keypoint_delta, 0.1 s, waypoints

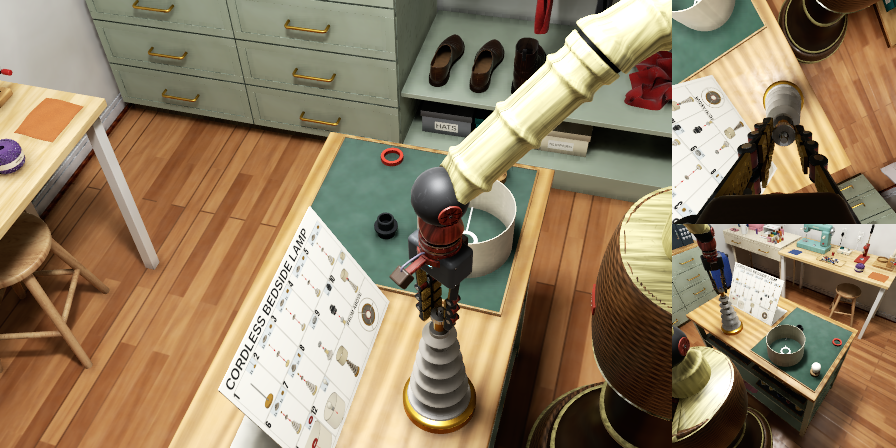R 72 1084 753, 0 100 -1, 68 -1 -74, 29. Base. Camera 1383, -7 75 66, 100 9 0

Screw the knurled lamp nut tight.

R500499500503501516496501486 B500500500
